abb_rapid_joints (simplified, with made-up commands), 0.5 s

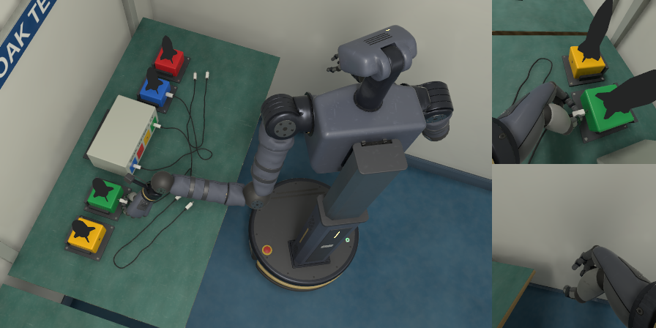R joints 7 30 -41 132 -5 -74 97, 452 -79 143, 32 56 -76, 87 -50 -1, 23, tips 15 21 125, 15 73 125, 6 44 74, -10 40 66, -21 40 59. L joints -22 8 83 99 7 -67 99, 19 738 47, 49 48 -73, 86 -40 32, 1, tips 16 -34 123, 16 -56 124, 6 -45 62, -10 -43 56, -22 -42 51. Torso joints 762. Base. Camera -563 477 1635, 39 -10 -91, -14 -99 5
T_ROB_R: MoveAbsJ [7.0,30.3,-40.7,132.0,-5.1,-74.4,96.8], v10, fine, tool0;
T_ROB_R: g_MoveTo 22.9;
T_ROB_R: Set_thumb [15.2,20.5,124.7];
T_ROB_R: Set_index [15.3,73.1,125.2];
T_ROB_R: Set_middle [6.0,43.7,74.3];
T_ROB_R: Set_ring [-10.1,39.9,65.9];
T_ROB_R: Set_little [-21.1,39.6,59.4];
T_ROB_L: MoveAbsJ [-21.9,8.1,83.4,98.7,7.0,-67.1,98.6], v10, fine, tool0;
T_ROB_L: g_MoveTo 1.1;
T_ROB_L: Set_thumb [16.0,-34.5,123.5];
T_ROB_L: Set_index [16.2,-56.3,124.4];
T_ROB_L: Set_middle [6.2,-44.9,62.1];
T_ROB_L: Set_ring [-10.4,-43.2,55.5];
T_ROB_L: Set_little [-21.9,-42.1,50.6];
Set_torso [762.4];
Set_base [0.0,0.0,0.0];

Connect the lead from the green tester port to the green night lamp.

T_ROB_R: MoveAbsJ [7.2,30.2,-40.8,131.8,-5.1,-74.5,96.7], v10, fine, tool0;
T_ROB_R: Set_thumb [15.1,20.6,124.8];
T_ROB_R: Set_index [15.1,73.2,125.1];
T_ROB_R: Set_middle [6.0,43.7,74.4];
T_ROB_R: Set_ring [-10.2,39.9,65.8];
T_ROB_R: Set_little [-20.8,39.6,59.6];
T_ROB_L: MoveAbsJ [-22.6,11.3,87.7,94.2,20.0,-70.1,96.3], v40, fine, tool0;
T_ROB_L: g_MoveTo 0.0;
T_ROB_L: Set_thumb [19.5,-55.9,115.3];
T_ROB_L: Set_index [20.2,-35.5,114.4];
T_ROB_L: Set_middle [6.2,-45.0,62.5];
T_ROB_L: Set_ring [-10.6,-43.5,55.2];
T_ROB_L: Set_little [-21.5,-42.0,50.4];
Set_base [-0.1,0.0,0.0];
